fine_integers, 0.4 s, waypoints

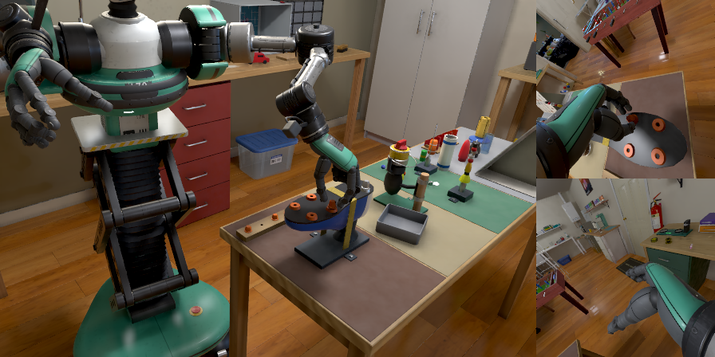R 527 -187 409, 63 56 -54, 70 -72 6, 96, tips 15 -12 123, 21 106 124, 4 106 125, -13 107 122, -28 104 102. L 564 273 175, 0 -2 -100, -74 -68 1, 21, tips 15 -29 124, 24 -65 125, 7 -65 125, -10 -40 66, -21 -39 59. Base. Camera 1136 -254 614, -75 47 -46, 51 86 5
52681,-18735,40868,-23096,-9835,-13067,9600,1495,-1203,12307,2111,10564,12424,395,10632,12533,-1254,10667,12163,-2813,10435,10223,56389,27261,17538,28616,-12589,105,2149,1493,-2851,12440,2375,-6478,12533,678,-6521,12519,-954,-3984,6577,-2143,-3930,5907,0,0,0

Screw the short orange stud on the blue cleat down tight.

52675,-18726,40876,-23105,-9828,-13048,9600,1492,-1201,12307,2112,10562,12425,393,10631,12533,-1256,10666,12164,-2815,10435,10224,56436,27339,17466,31381,1024,-107,2127,1484,-2863,12440,2375,-6502,12534,679,-6502,12512,-958,-3984,6534,-2129,-3931,5913,41,-37,0
